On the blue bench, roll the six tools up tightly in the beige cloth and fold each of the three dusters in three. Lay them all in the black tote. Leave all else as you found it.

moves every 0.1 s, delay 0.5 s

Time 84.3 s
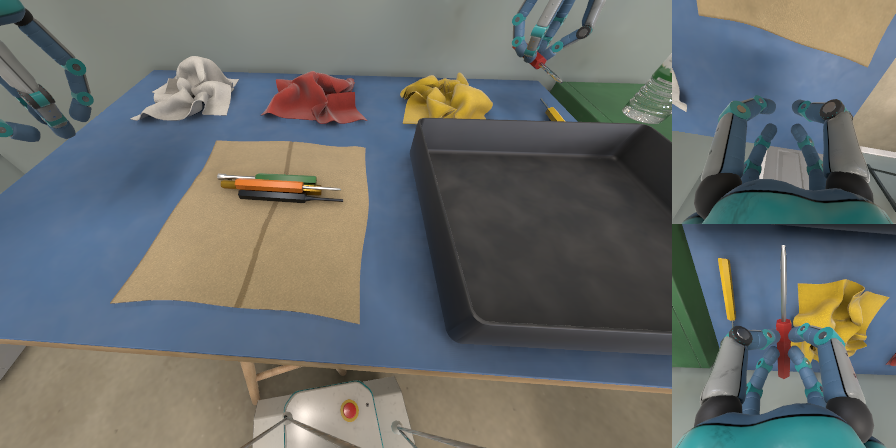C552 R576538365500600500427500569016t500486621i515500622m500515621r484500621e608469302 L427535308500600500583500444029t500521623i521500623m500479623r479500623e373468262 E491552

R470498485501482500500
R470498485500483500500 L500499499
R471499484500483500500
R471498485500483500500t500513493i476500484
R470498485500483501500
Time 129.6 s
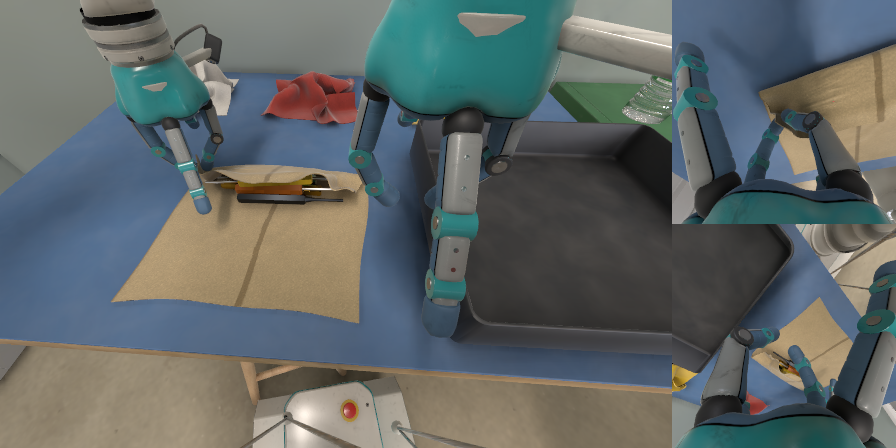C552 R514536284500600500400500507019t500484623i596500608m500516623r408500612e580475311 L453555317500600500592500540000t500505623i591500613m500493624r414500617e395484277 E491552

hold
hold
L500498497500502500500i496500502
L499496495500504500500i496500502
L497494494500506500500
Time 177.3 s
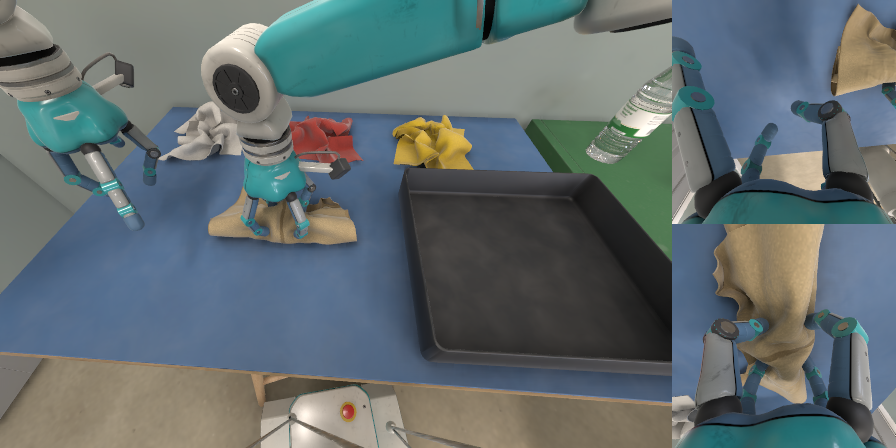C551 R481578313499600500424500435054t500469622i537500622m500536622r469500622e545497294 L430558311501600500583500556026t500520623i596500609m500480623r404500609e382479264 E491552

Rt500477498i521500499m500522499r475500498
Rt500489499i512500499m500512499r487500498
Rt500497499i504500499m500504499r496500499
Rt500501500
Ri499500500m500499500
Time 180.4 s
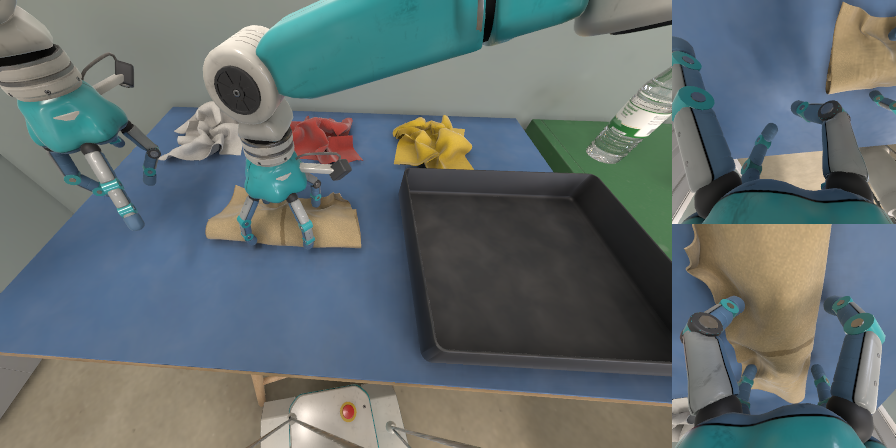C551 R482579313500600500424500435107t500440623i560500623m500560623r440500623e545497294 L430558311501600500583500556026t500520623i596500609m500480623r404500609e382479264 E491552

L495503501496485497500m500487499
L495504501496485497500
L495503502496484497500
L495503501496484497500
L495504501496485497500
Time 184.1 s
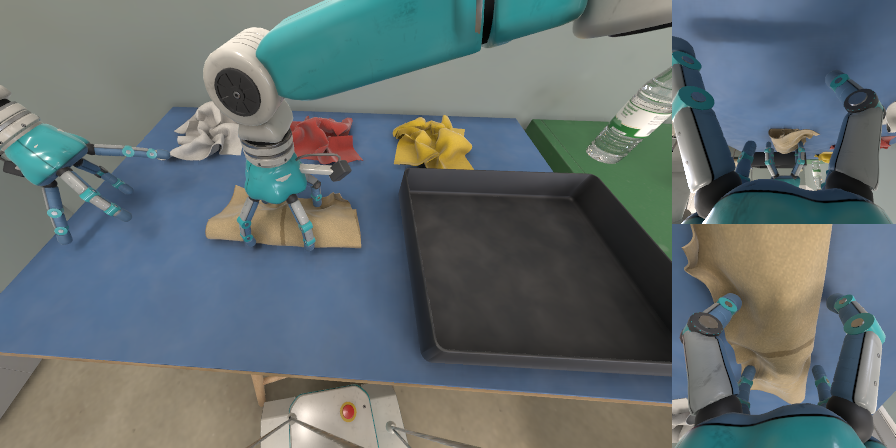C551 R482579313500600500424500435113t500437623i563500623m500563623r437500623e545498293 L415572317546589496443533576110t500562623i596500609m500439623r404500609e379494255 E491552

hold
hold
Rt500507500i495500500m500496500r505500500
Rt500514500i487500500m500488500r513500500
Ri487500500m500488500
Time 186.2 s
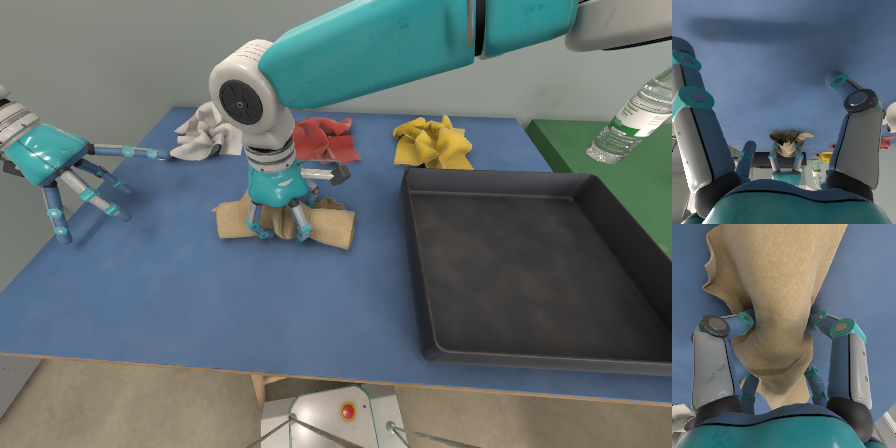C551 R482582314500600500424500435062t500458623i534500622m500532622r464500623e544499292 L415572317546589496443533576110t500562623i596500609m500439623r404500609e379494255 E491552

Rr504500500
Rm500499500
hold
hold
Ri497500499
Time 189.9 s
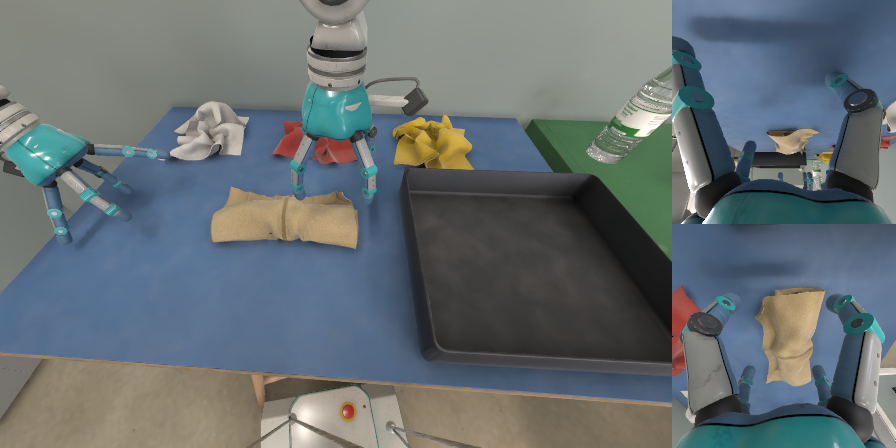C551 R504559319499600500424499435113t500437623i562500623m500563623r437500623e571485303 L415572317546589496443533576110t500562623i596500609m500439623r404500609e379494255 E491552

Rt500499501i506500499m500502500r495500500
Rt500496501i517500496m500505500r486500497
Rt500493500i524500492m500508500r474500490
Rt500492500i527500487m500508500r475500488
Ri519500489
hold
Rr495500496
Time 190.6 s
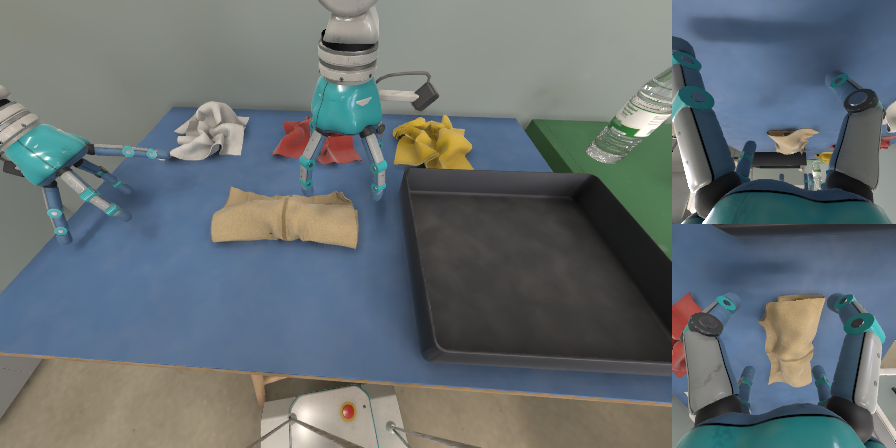C551 R505559319500600500424499435119t500434624i573500621m500566623r428500622e572484303 L415572317546589496443533576110t500562623i596500609m500439623r404500609e379494255 E491552

Ri501500499r496500497
Rt500504500m500496500 L501498499500501500500t500495500m500504500
Rt500512500m500488500 L502497500501504501500t500488500m500512500
R500499500500501500500m500488500 L504496501503507502500t500488500m500512500
R500499502500502500500t500510499m500489499 L506495501504511502500m500512500
R500499502500503500500t500507499m500489499 L508494502505514503500t500496500m500512500
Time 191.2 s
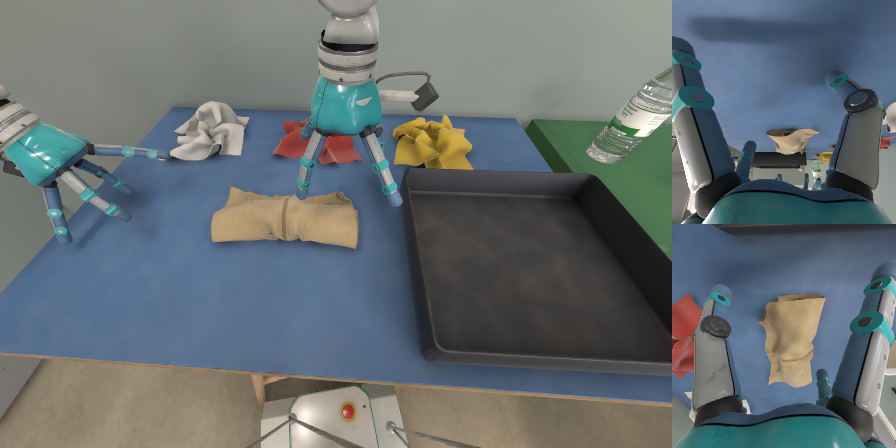C551 R505559319500600500424499435126t500427623i596500609m500573623r405500609e572484303 L415572317546589496443533576110t500562623i596500609m500439623r404500609e379494255 E491552

R500499501501503500500t500506500m500489500 L509494503505516504500t500497500m500512500
R500499501501503500500t500505500m500488500 L509493502505516503500t500495500m500512500
R500499502500503500500t500506500m500487500 L509493502505516503500t500493500m500512500
R500499502500503500500t500507500m500488500e498497501 L509493502505516503500t500492500m500512500
R500499501500503500500t500508500m500488500 L509494502505516504500t500489500m500512500
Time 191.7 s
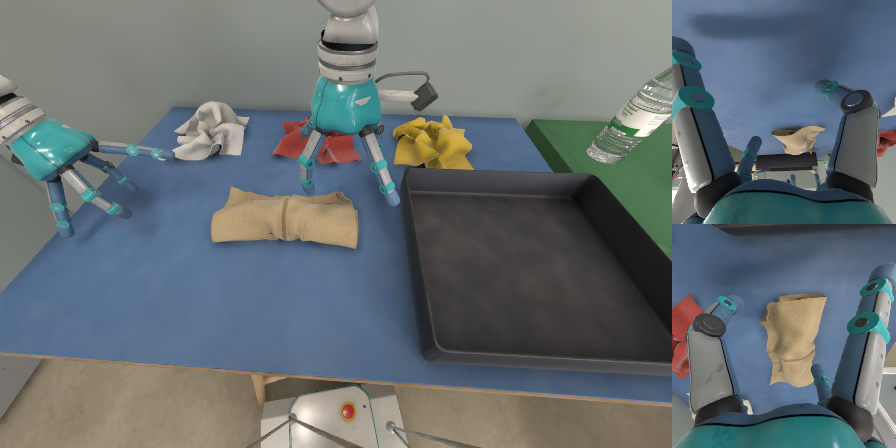C551 R505559320500600499422499437102t500442623i594500610m500557623r403500608e572485303 L417571318542590494456527586082t500549623i596500609m500453623r404500609e380493257 E491552

R500498502500503500500t500508500m500488500 L509493502505516504500t500488500m500507500
R500498502500502500500t500508500m500488500 L509493502505515503500t500487500m500505500
R500499501500502500500t500509500m500489500 L509494502506515503500t500488500m500504500
R499499501500503500500t500512500m500495500 L509494501506516503500t500496499i499500501m500508498
R500499501500503500500t500512500m500495500 L509493502505516503500t500497500i501500500m500502500
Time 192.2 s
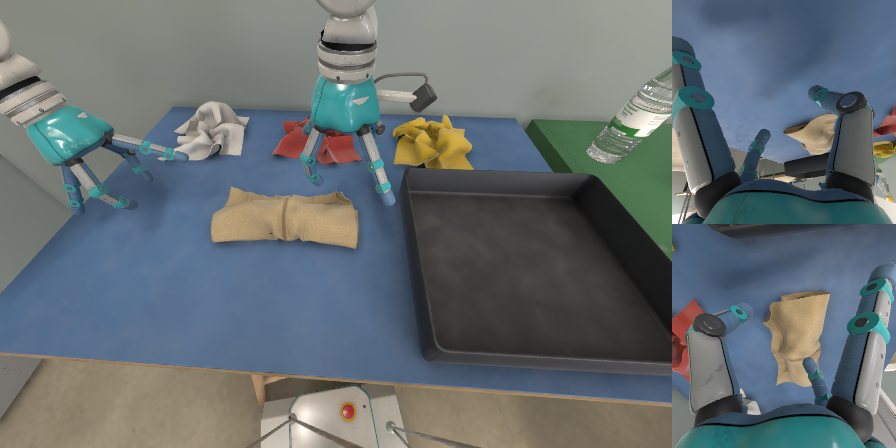C551 R505559322500600500418500442072t500453623i594500610m500538623r403500608e571484304 L422568320532594491486515598051t500537624i596500609m500472623r404500609e383490261 E491552

R500499502500503500500t500512500 L508493502505516504500t500495498i499500500m500505498
R500499502500503500500t500504499m500491498r501500501 L509494502505516504500t500490497i498500502m500510496r504500503
R500499501500503500500t500514494i499500500m500477489r503500502 L509494502505516503500t500498500i501500499m500498500r500500499
R500499501500503500500t500504499i502500498m500496499r501500500 L508494502505516503500m500496502r499500499
R500499502500503500500t500511496i500500499m500489495r501500501 L508495501505515503500t500504502i503500498
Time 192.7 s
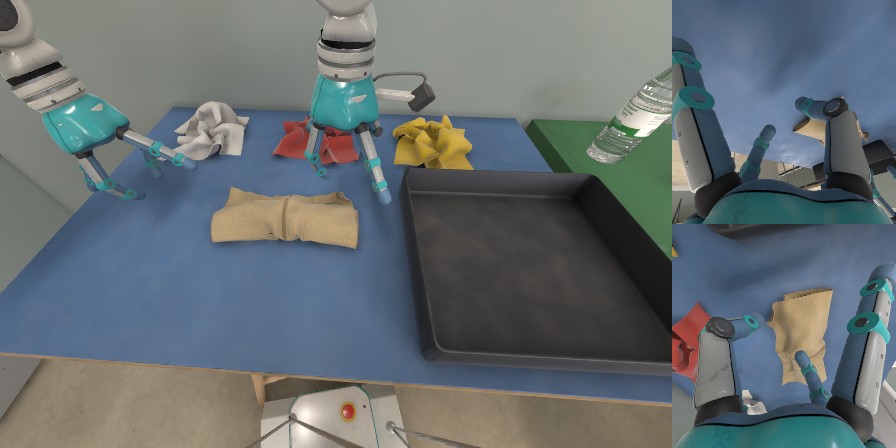C551 R505559323500600500416500446047t500467623i594500610m500527623r403500608e570484304 L427565321525596492512505599033t500526623i596500609m500479623r404500609e385488264 E491552

R500499502500503500500t500496503i503500497m500513505r498500498 L509495501506515503500r499500500
R500499501500503500500 L509495502506516503500
R500499501500503500500 L509495502505516504500m500499500
R500499501500503500500i503500497r497500497 L509496502504516503500
R500499501r497500497 L509496502503516502500
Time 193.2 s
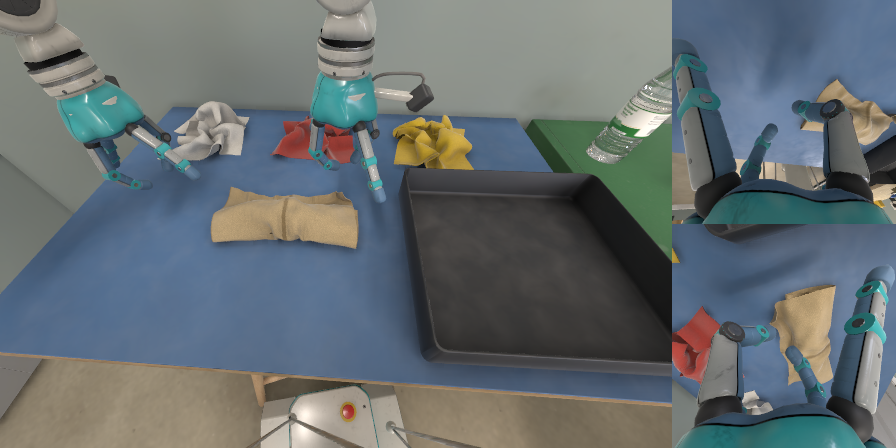C551 R504560324500600500413500451021t500480620i593500612m500513619r405500610e570484303 L431563323516599495541498591030t500522623i596500609m500479623r404500608e388485267 E491552

R500499501501502500500 L509497502502517501500
R500499501501503500500r497500497 L509497502501517501500r500500499
R500500501500503500500 L509497503501517501500
R500500501500503500500 L510498503501517501500r499500499
R500499501500503500500 L510499502501517501500r497500497
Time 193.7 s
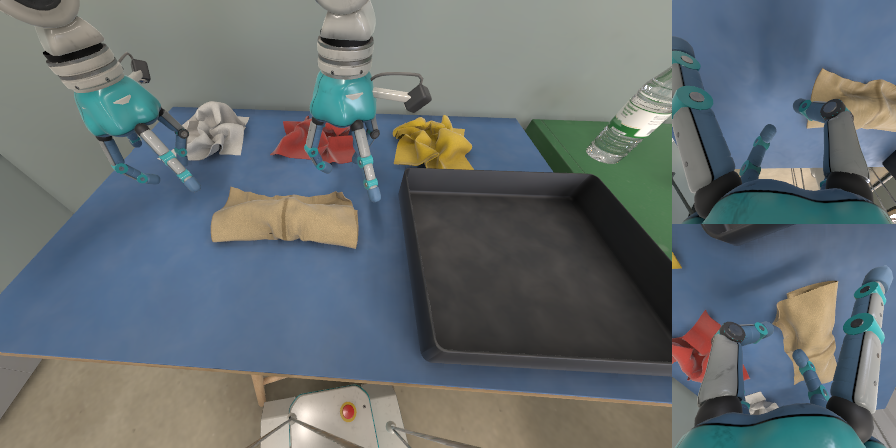C551 R504560325500600499410499455036t500475623i592500613m500524623r406500611e569485303 L436561324510600499567494574032t500523623i596500608m500477623r404500609e391484270 E491552

R500499501500503500500 L510499502501516501500r497500497
R500500501500503500500 L509499502501516501500r497500497
R500500501500503500500 L509498503501517502500
R500500501500503500500 L510498503501517502500
R500501500500503500500 L510499502501517501500
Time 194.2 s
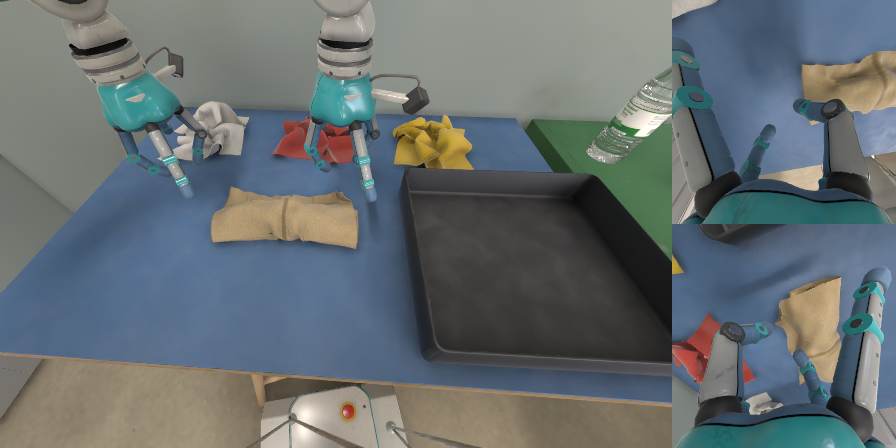C551 R504560327500600500408500461036t500475623i591500613m500524623r407500611e569485303 L441561326508600498588494547032t500523623i596500608m500477623r406500611e396483273 E491552

R500502501 L509500502501517501500
R499504502 L509499503501517501500
R500505502 L509499502501517501500
R500506501 L509499502501517501500
R500506500 L509499502501517501500
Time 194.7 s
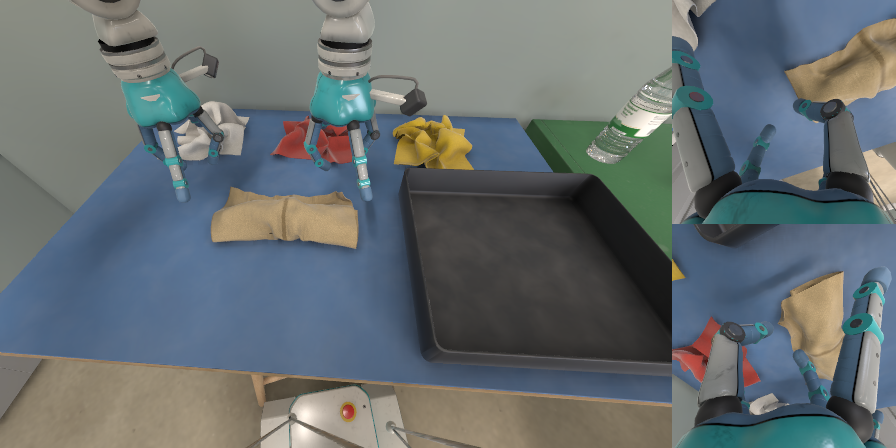C551 R504561328500600500406500466036t500475623i591500613m500524623r407500611e568486303 L446561328504600498599496517032t500523623i596500608m500477623r406500611e401483276 E491552

R500506499 L508499502501516501500
R500506499 L506499501501516501500
R500506499 L505500501501516501500
R500505499 L507506502501513501500
R500504499 L509512502501508500500
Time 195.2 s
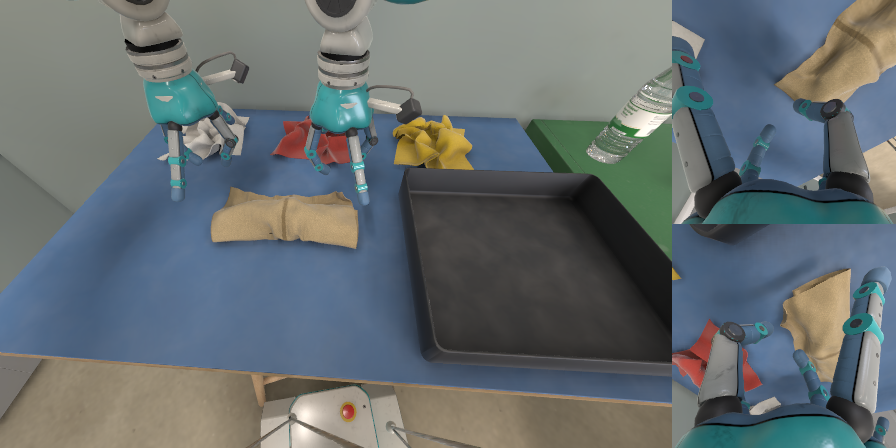C551 R504565329500600500406500466036t500475623i591500613m500524623r407500611e567488302 L451561330502600499599498484032t500523623i596500608m500477623r406500611e407483278 E491552

R500503499 L506515501500504500500
R500502499 L502514500
L500509499
hold
hold
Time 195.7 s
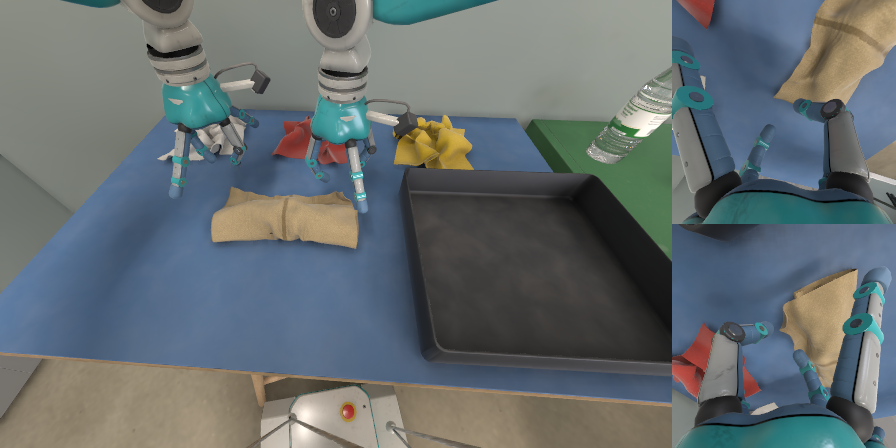C551 R504569329500600500406500466036t500475623i591500613m500524623r407500611e566490301 L455565331500600500591500459032t500523623i596500608m500477623r406500611e412485279 E491552

hold
R500502499500501500500 L501501499501499500500
R500506499500502500500 L503504498
R500509497500502500500 L504508497500499500500
R499512497500502500500 L504511497500498500500
R499514497500503500500 L505513497500498500500
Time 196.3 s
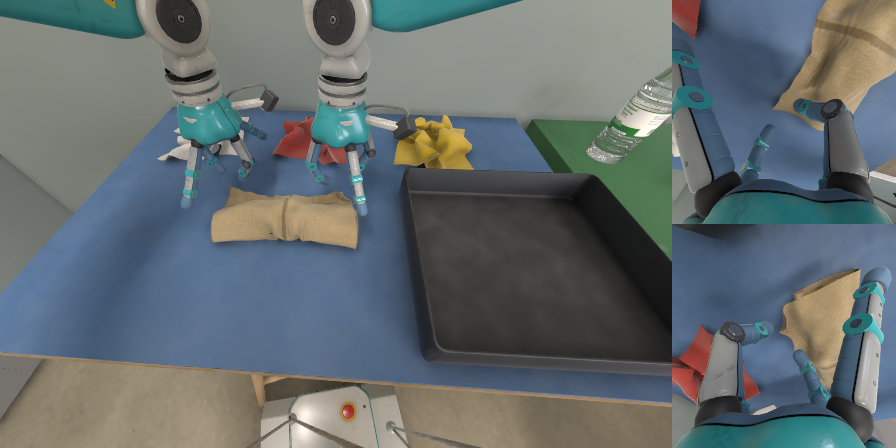C551 R504570329500600500406500466036t500475623i591500613m500524623r407500611e566491301 L455569331500600499591500458032t500523623i596500608m500477623r406500611e414488279 E491552

R499513497 L504513497500498500500
R499512498500501500500 L503512498
R500511499 L502510498
R500508499 L500507499
R500505499 L500505499
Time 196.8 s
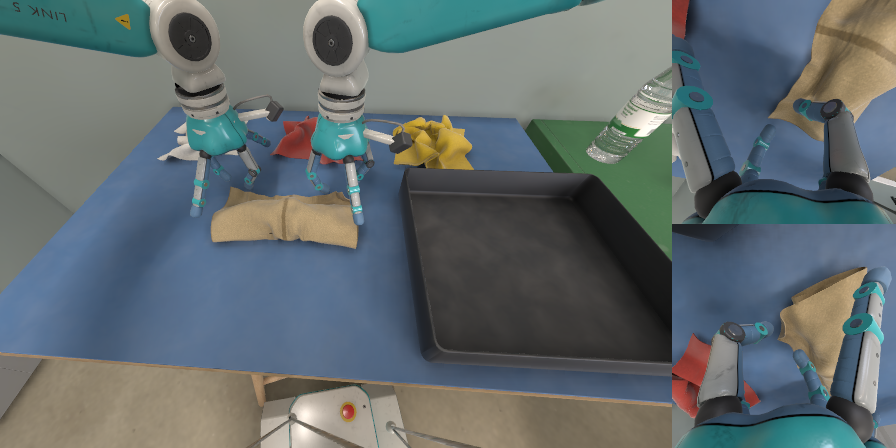C551 R504577328500600500404500471036t500475623i591500613m500524623r407500611e564494299 L457575330500600500592500461032t500523623i596500608m500477623r406500611e417491278 E491552

L500502499
hold
hold
Rt500504500i505500496m500496500r497500497 L501500499t500495500m500505500r498500498
R499499499
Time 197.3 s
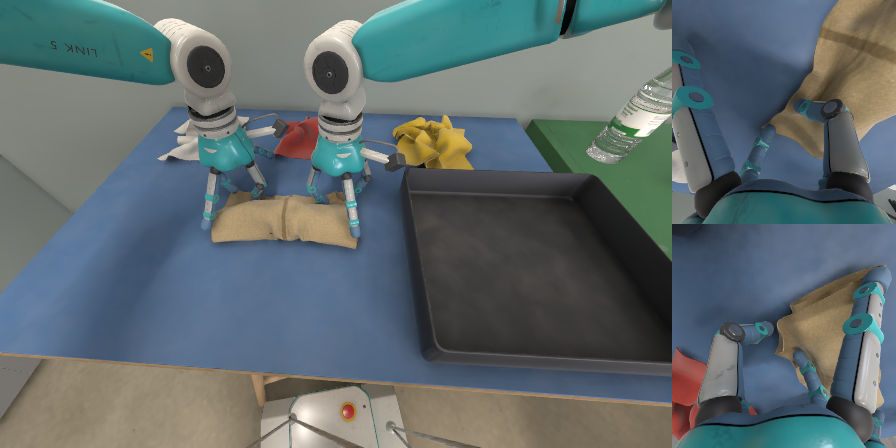C551 R504582327500600499404500471036t500475623i591500613m500524623r407500611e562498297 L458580330500600500593500462032t500523623i596500608m500477623r406500611e420494278 E491552

Rt500505500 L502500498t500495500
R499499499t500504500m500496500 L502500498t500495500m500505500
R499499499t500504500m500496500 Lt500495500m500504500r497500497
R499499499t500504500m500496500 L502500498t500496500m500504500
R499499500t500504500m500496500 Lt500496500m500504500
R499499500t500504500m500496500 L502499498t500496500m500504500
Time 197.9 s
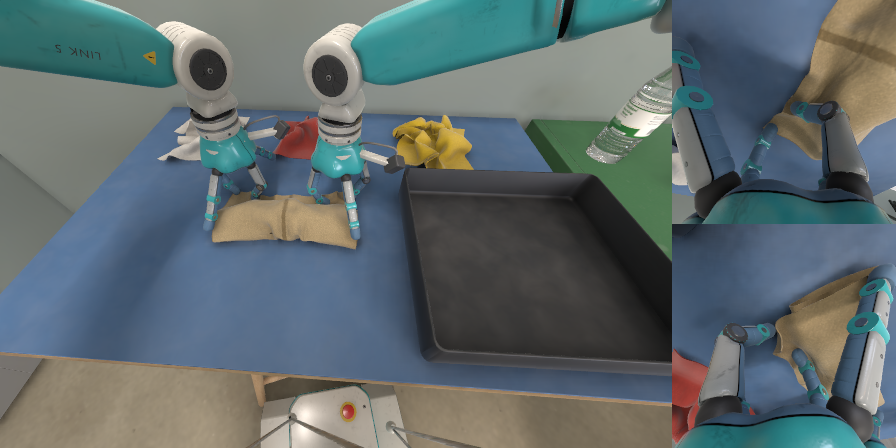C551 R503582327500600500404500471029t500479623i595500610m500521623r407500611e561498297 L459580330500600500593500462022t500518623i596500608m500482623r407500611e420494278 E491552

R499499499t500504500m500496500 Lt500496500m500504500
R499499499t500504500m500496500 L502500499t500496500m500504500
R499499498t500504500m500496500 L502500499t500496500m500504500
R499499499t500505500m500496500 L502499498t500496501m500504501
Rt500505500m500496500 Lt500496500m500504500
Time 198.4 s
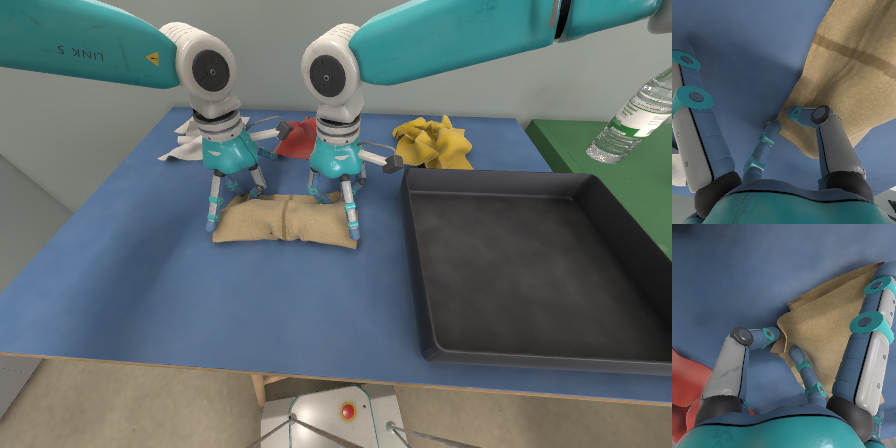C551 R503582327500600500404500471016t500486623i596500609m500515623r407500611e561498297 L460580329500600500593500462009t500510623i596500608m500488623r407500611e421494278 E491552

Rt500505500m500496500 Lt500495500m500505500
R500499499t500505500m500495500 Lt500494499m500505500
Rt500505500m500495500 L500501499t500496498m500505497
Rt500505500m500494500 Lt500490494i497500503m500515492r498500498
Rt500506499m500498499 Lt500484490i495500504m500522486r501500501
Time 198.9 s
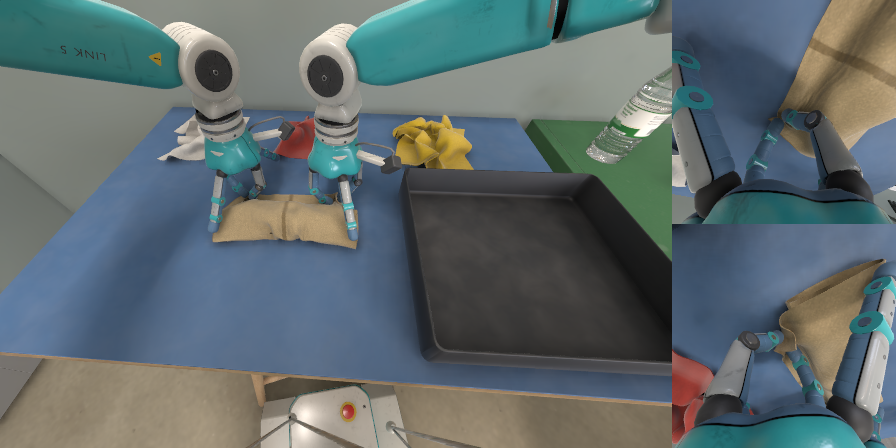C551 R502582327500600500404500471006t500492623i596500609m500511623r407500611e560498297 L460580329500600500593500462001t500506624i596500608m500491624r407500611e421494278 E491552

Rt500507496m500490495r497500497 L500501499t500482489i495500504m500525484r504500503
R501497499t500513492i497500502m500482489r499500500 L500497499i495500504r505500504
R501493499t500517489i494500505m500475484r503500502 L500493498i495500504r505500503
R500487499r505500504 L499487498i495500504r505500503
R500482498i495500504r505500504e506488506 L499482498i494500504r504500503
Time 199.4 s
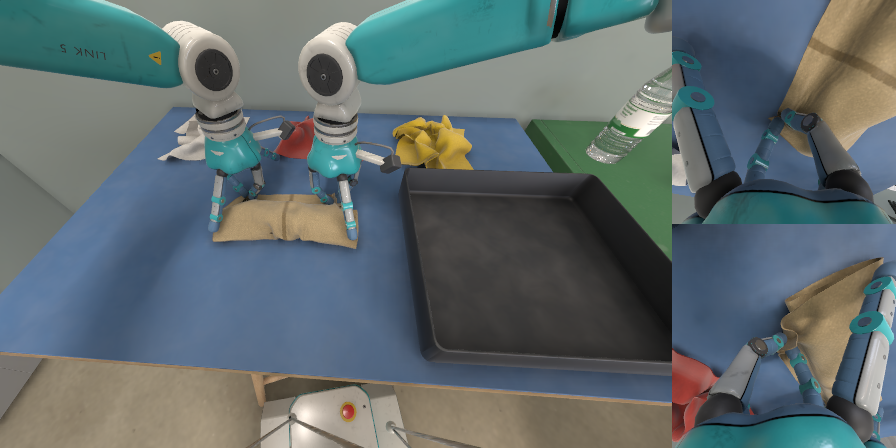C551 R502581327500600500404500471000t500496625i596500609m500509625r407500611e560498297 L460580329500600500593500462000t500505624i595500610m500491624r408500612e421494278 E491552

R500481497i495500504r506500504 L499481497i494500504r506500503
R501482496i494500504r504500503 L500482496i494500504
R501483495i494500504r503500502 L500483495i495500503r502500501
R500485495r503500502 L499485495r504500502
R500488497i496500502r502500501 L500488496r504500502
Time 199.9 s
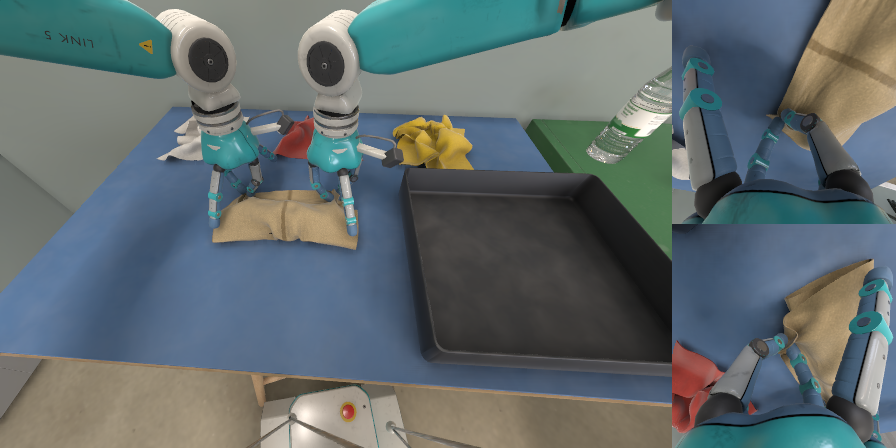C552 R505580333500600500404500471000t500497624i590500613m500509624r411500614e565498305 L463579335500600500592500462000t500505624i587500616m500492625r415500617e421495285 E491552

R500491498i496500502 L500491498i498500501r504500502
R500495498r502500501 L500495499r503500501
Ri496500502r503500501
Ri496500502r503500502
Rr503500502 Li499500500
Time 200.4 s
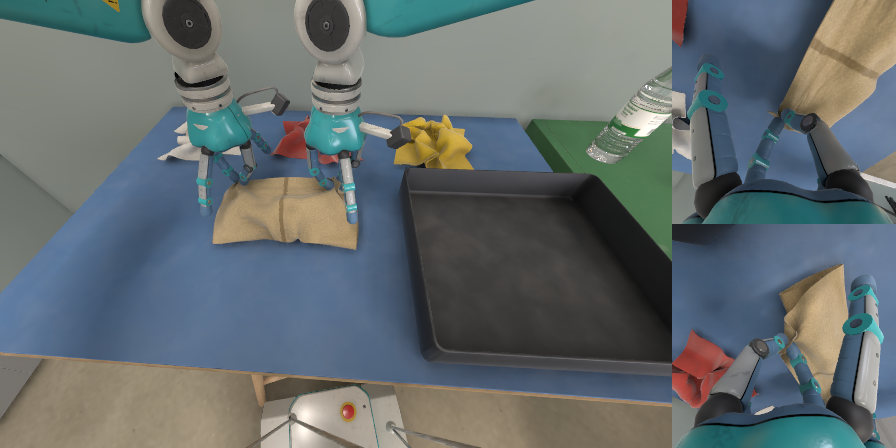C551 R502569325500600500404500471000t500497624i583500618m500509624r416500618e565490301 L460568327500600500593500462000t500505624i580500620m500492625r421500621e413487279 E491552

Ri497500501r503500502
R501498499r501500500 L500498498i499500500
R501494495501501500500 L500494494500499500500i497500501
R500489491501502500500 L499489491500498500500
R500483486500503500500r502500501 L498483486500497500500
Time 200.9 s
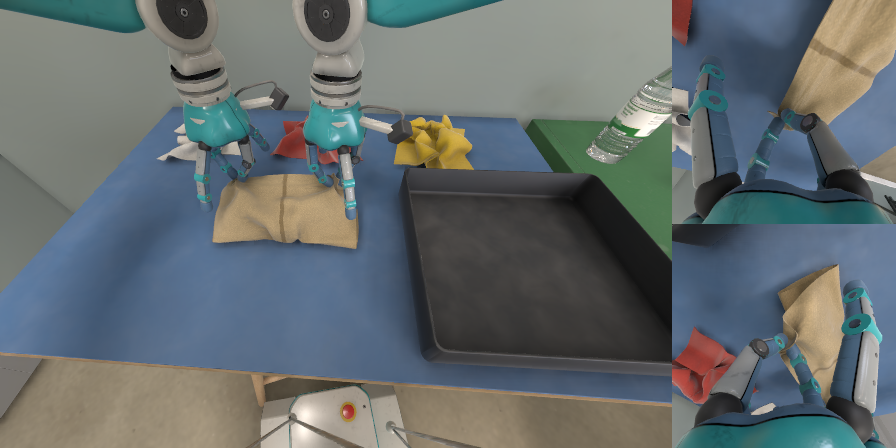C551 R502568325500600499404499471000t500497624i577500621m500509624r420500620e566490301 L460567327500600500593500462000t500505624i578500621m500492625r424500622e413486279 E491552

R499479482500504500500r503500501 L499480482500496500500
R499479480500504500500 L498480479500495500500
R499481478500505499500r502500501 L498481477500495500500
R499485476500506499500 L498485476500495500500
R499489474500507500500 L498489474500494500500
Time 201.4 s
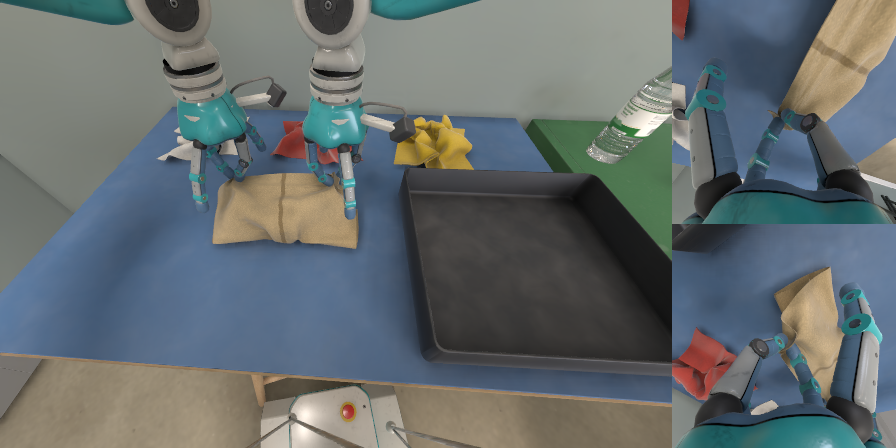C552 R505567327499600500403499474000t500497624i576500622m500509624r421500620e571492308 L463566329500600500593500464000t500505624i576500622m500492625r424500622e411487285 E491552

R499493472500507500500r501500500 L498492472499494500500
R499496472500507500500 L498496471499494500500
R499500472500506500500 L498501471500495500500
R499504472500506500500e496505498 L498504472500495500500
R498508473500506500500 L498507474500495500500
